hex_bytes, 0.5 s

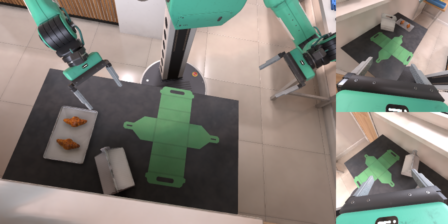R -151 594 292, 49 72 -49, -70 -1 -72, 110. L 433 599 377, -72 65 -25, -35 -3 93, 110. Base. Camera 961, 9 93 37, 100 -9 0

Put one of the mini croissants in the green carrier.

2E3AE681F94472163C5D1800800800800800800000800800800
